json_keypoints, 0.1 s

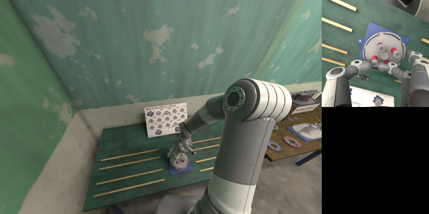R 450 19 96, 0 0 -100, -52 85 0, 13, tips 0 -20 158, 30 94 177, 0 16 159, -30 94 177. Base. Camera 26 159 865, 78 2 -63, 3 -100 0
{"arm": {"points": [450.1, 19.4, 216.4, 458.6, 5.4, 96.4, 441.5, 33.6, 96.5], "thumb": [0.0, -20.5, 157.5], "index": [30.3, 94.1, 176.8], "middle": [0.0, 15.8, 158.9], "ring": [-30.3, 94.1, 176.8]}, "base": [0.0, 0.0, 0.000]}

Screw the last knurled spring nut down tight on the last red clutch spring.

{"arm": {"points": [450.7, 19.7, 217.0, 451.8, 9.7, 97.0, 449.5, 29.6, 97.0], "thumb": [0.0, -16.9, 155.7], "index": [30.3, 93.3, 176.9], "middle": [0.0, 10.4, 155.4], "ring": [-30.3, 93.3, 176.5]}}
